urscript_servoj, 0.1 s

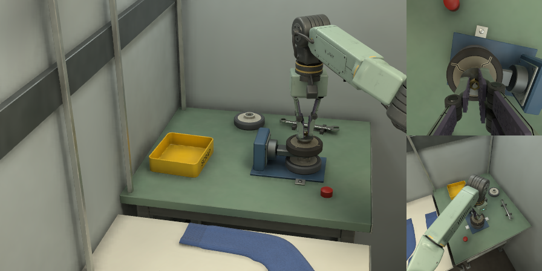R joints -42 115 80 102 64 94 -158, 683 -113 114, 0 0 -100, 100 9 0, 11. Torso joints 605. Camera 726 1209 766, 14 -88 -45, -99 -14 -3
servoj([-0.7299, 2.0000, 1.3956, 1.7716, 1.1158, 1.6457, -2.7626])
rq_move(232)
set_torso([0.605])

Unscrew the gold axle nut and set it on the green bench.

rq_move(200)
